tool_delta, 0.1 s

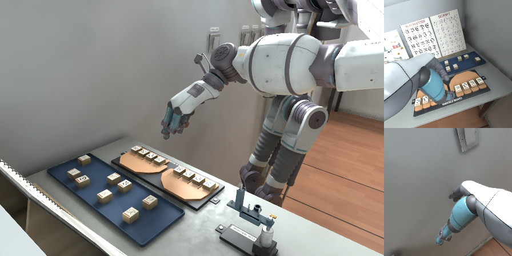R 78 329 1165, -80 58 -16, -20 0 98, 119, tips 21 -14 152, 30 130 154, 6 130 155. L -37 346 745, -28 95 16, 60 4 80, 22, tips 22 -29 153, 22 -87 155, 9 -54 92. Base. Camera 474, 2 41 91, 100 -4 0

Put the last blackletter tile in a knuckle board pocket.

R500500500t500500500i500500500 L489511481499500500500t500500500i500500500m500500500 B500500500
